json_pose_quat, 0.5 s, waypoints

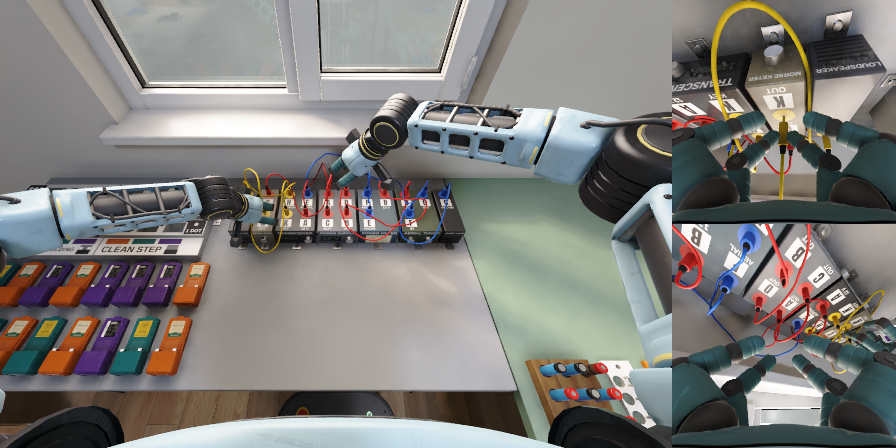R 605 -23 200, 37 34 -87, -67 74 1, 33, tips 19 -24 109, 19 25 109, -19 17 131, -19 -17 131. L 574 207 86, 52 -10 -85, 17 99 -1, 32, tips 19 24 109, 19 -24 109, -19 -12 132, -19 11 131. Base. Head 0 53. Camera 128 1 636, 60 0 -80, 0 -100 0
{"right": {"position": [0.605, -0.023, 0.200], "rotation": [0.241, -0.347, 0.901, 0.096], "gripper": 0.033, "thumb": [0.019, -0.024, 0.109], "index": [0.019, 0.025, 0.109], "middle": [-0.019, 0.017, 0.131], "ring": [-0.019, -0.017, 0.131]}, "left": {"position": [0.574, 0.207, 0.086], "rotation": [0.274, 0.081, 0.958, -0.030], "gripper": 0.032, "thumb": [0.019, 0.024, 0.109], "index": [0.019, -0.024, 0.109], "middle": [-0.019, -0.012, 0.132], "ring": [-0.019, 0.011, 0.131]}, "base": [0.000, 0.000, 0.000], "head": [0.001, 0.925]}

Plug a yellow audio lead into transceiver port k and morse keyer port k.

{"right": {"rotation": [0.239, -0.344, 0.903, 0.095], "gripper": 0.031, "thumb": [0.019, -0.025, 0.109], "index": [0.019, 0.024, 0.109]}, "left": {"position": [0.573, 0.206, 0.084], "rotation": [0.272, 0.080, 0.959, -0.029], "middle": [-0.021, -0.001, 0.127], "ring": [-0.020, -0.001, 0.127]}, "base": [-0.001, 0.000, 0.000]}
